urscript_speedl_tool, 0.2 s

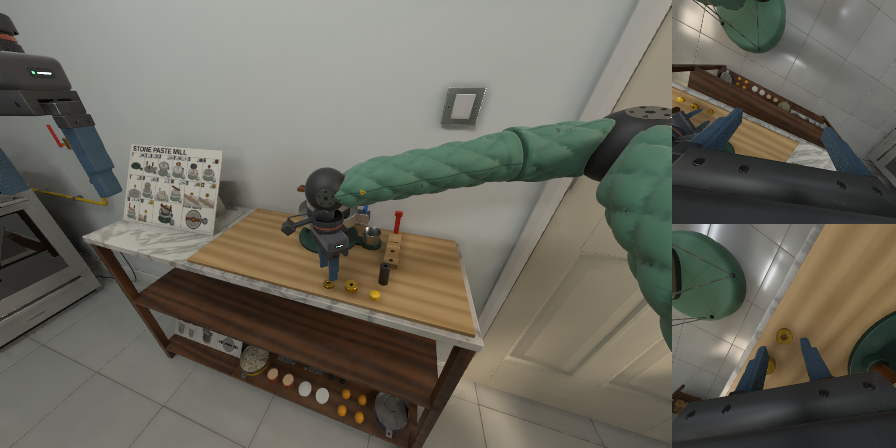R -18 378 420, 0 100 0, -45 0 89, 44. L -323 93 247, 0 100 0, -100 0 6, 110. Camera 447, 0 51 86, 100 0 0

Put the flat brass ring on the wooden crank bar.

speedl(in_tool([-0.006, 0.000, 0.057, 0.00, 0.00, 0.00]), a=5) # right
rq_move(152) # right
speedl(in_tool([0.000, 0.000, 0.000, 0.00, 0.00, 0.00]), a=5) # left
rq_move(0) # left
